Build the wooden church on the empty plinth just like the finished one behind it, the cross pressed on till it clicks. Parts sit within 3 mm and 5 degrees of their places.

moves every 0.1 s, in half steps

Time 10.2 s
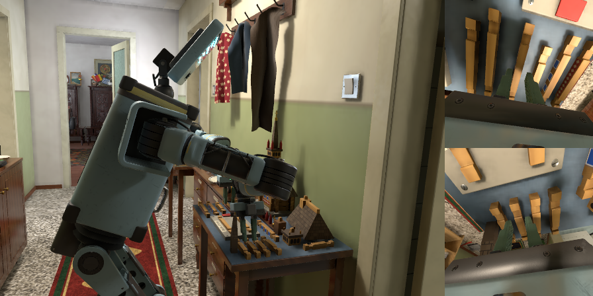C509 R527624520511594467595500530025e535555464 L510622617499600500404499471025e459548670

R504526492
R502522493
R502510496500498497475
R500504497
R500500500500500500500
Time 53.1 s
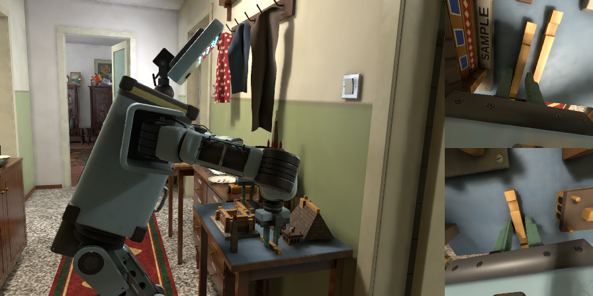C509 R546629521501600499592499539025e533546450 L531624627499600500403499477025e467551664

hold
hold
R500500500
R500496500
R498478501
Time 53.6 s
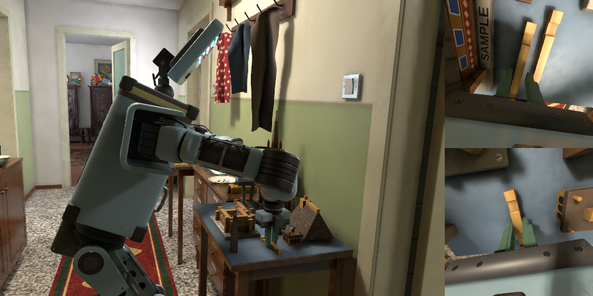C509 R546629520501600499592499539014e533546450 L531624627499600500403499477025e467551664

R498452504500494500500
R489424515500474500500
R478408531500454500500
R466412555500440500500
R455432570498434501500e522460563
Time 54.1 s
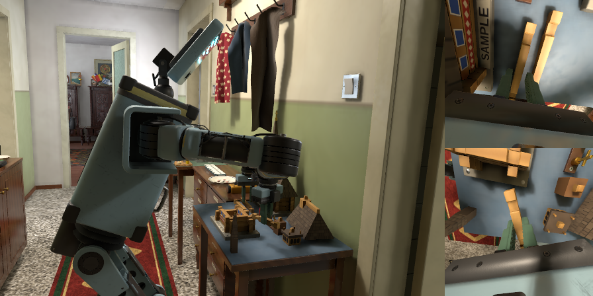C509 R540608529501600500572499570014e535537452 L531624627499600500403499477025e467551664

R447454583498434501500
R443472591500434500500
R439486596500434500500
R437494598500432500500
R439498596500432500500
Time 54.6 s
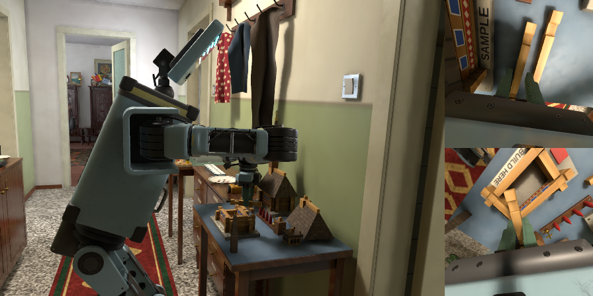C509 R524603555502600499517501599014e539533478 L531624627499600500403499477025e467551664

R439502596501434502500e491500606
R440514594501438502500
R447526583500446500500
R462540557500464500500
R484542526503486500500
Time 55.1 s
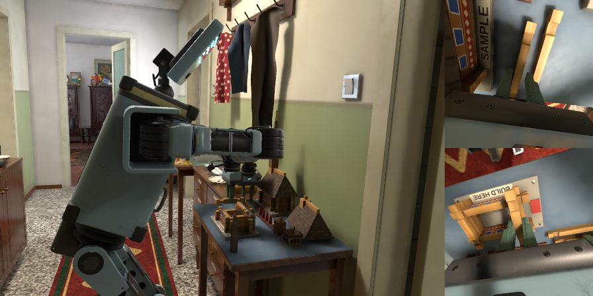C509 R511609575501600498471502596014e535537504 L531624627499600500403499477025e467551664

R496528508503496500500
hold
hold
hold
R503506500 L500506500
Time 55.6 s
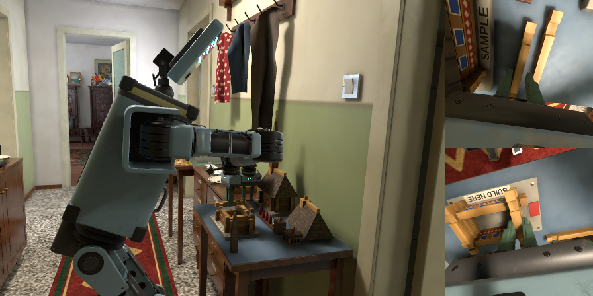C509 R511611576501600499470501595014e534539505 L531624627499600500403499477025e467551664

R504512502 L500512500
R502518503 L500522500
R501522502 L500528500
R500516500 L500522500
R500506500500500500511 L500512500499500498475
